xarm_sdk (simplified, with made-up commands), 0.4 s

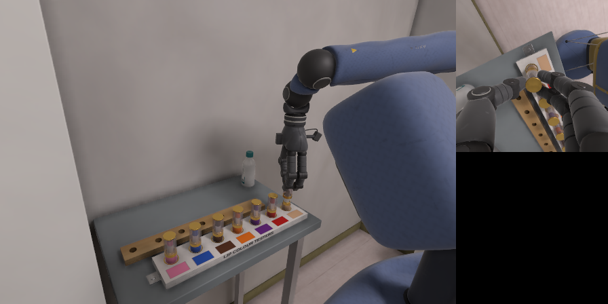R 512 -191 110, -4 1 -100, -96 29 5, 15, tips 0 -20 176, 15 18 178, -15 18 178. Base. Camera -24 258 469, 85 -39 -37, -41 -91 2
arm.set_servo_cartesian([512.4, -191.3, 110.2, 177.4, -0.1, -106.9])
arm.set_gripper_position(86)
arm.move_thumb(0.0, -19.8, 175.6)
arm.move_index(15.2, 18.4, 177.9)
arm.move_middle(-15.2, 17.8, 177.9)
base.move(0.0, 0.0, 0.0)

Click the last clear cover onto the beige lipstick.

arm.set_servo_cartesian([511.5, -191.7, 99.0, 177.4, -0.1, -106.9])
arm.set_gripper_position(4)
arm.move_thumb(0.0, 6.8, 162.8)
arm.move_index(15.2, -3.5, 168.0)
arm.move_middle(-15.2, -3.1, 168.9)
base.move(-0.2, 0.0, 0.0)
